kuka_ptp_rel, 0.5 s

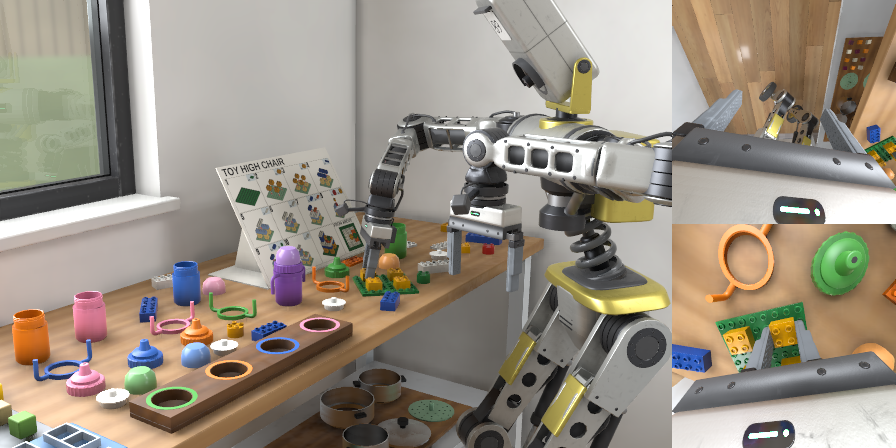R joints 88 59 -108 122 -112 70 68, 391 -230 28, 17 -1 -98, -1 -100 1, 31. L joints 124 77 -115 132 -79 92 -97, 310 290 173, 0 0 -100, 50 -87 0, 110. Torso joints 376. Base. Camera 744 1436 545, -16 -96 -23, -99 17 0

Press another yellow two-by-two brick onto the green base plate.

R: PTP_REL {A1 -0.39, A2 -0.12, A3 0.03, A4 -0.21, A5 -0.30, A6 -0.17, A7 0.04}
R: GRIP(20.8)
L: PTP_REL {A1 0.04, A2 -0.01, A3 0.04, A4 -0.03, A5 0.07, A6 0.05, A7 -0.01}
